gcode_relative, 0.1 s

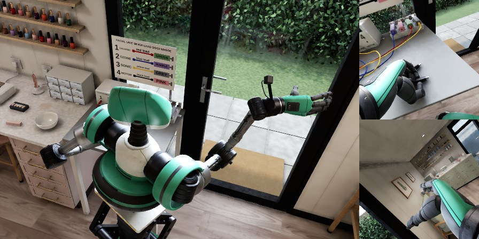R 486 -396 705, 100 0 -5, 1 -98 22, 96, tips 15 -12 123, 21 106 124, 4 106 125, -13 107 122, -28 104 102. L 285 330 -4, 14 -35 -93, -89 -45 3, 3, tips 18 -34 107, 18 -60 107, 7 -43 74, -10 -40 66, -21 -39 59. Base. Camera -505 -615 1294, 59 48 -65, 67 -74 6

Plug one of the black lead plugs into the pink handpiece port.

T2 G91 G1 X0.5 Y-0.2 Z-0.3 A0.0 B0.0 C0.0 S0.8
T2 M100 (thumb) -0.1 -2.8 -2.4
T2 M100 (index) 0.6 2.4 -2.0
